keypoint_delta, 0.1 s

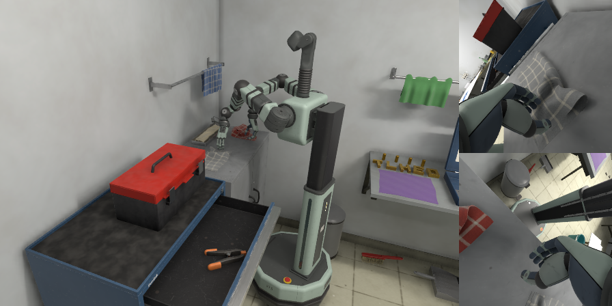R 130 759 1818, -56 82 11, 67 52 -53, 24, tips 12 21 104, 17 58 105, 3 58 105, -11 58 102. L -42 788 1716, 0 100 6, 20 -6 98, 32, tips 12 -17 104, 17 -62 105, 3 -62 105, -10 -62 102. Base. Camera 1734, 1 44 90, 100 -2 0

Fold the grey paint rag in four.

R500500500503502498497498503t500500500i500501499m500500500r500500500 L498507515506503488495499491t500500500i500500500m500500500r500500500 B500500500
